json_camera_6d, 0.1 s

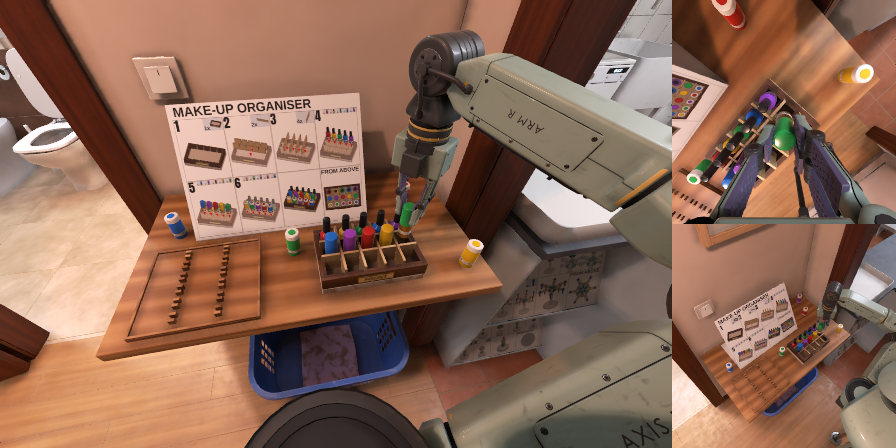R 141 -29 514, 0 72 70, 78 43 -45, 24. Base. Camera 475, 0 -72 -70
{"arm": {"position": [0.141, -0.029, 0.514], "rotation": [0.623, -0.546, 0.560, 0.782, 0.432, -0.449], "gripper": 0.024}, "base": [0.000, 0.000, 0.000]}

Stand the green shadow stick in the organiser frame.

{"arm": {"position": [0.142, -0.022, 0.519], "rotation": [0.624, -0.545, 0.560, 0.782, 0.433, -0.449], "gripper": 0.016}, "base": [0.000, 0.000, 0.000]}
